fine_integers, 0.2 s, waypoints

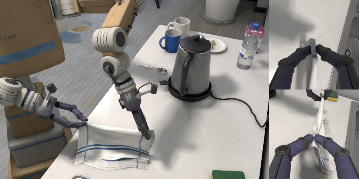R 459 194 1036, 40 79 -46, 91 -40 10, 0, tips 0 -9 147, 0 7 148. L 568 369 1018, 53 21 -83, 82 -36 43, 0, tips 0 9 147, 0 -7 147. Camera 1088 138 1690, -71 26 -65, 36 93 -2
45902,19351,103562,-19165,-13301,-12384,0,0,-890,14738,0,729,14801,56809,36909,101846,23263,16787,8584,0,0,940,14724,0,-657,14746

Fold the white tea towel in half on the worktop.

43228,20917,100399,-18733,-13706,-12628,0,0,629,14031,0,-1296,13784,54659,38070,99051,23192,16759,8539,0,0,-559,14019,0,1291,13730
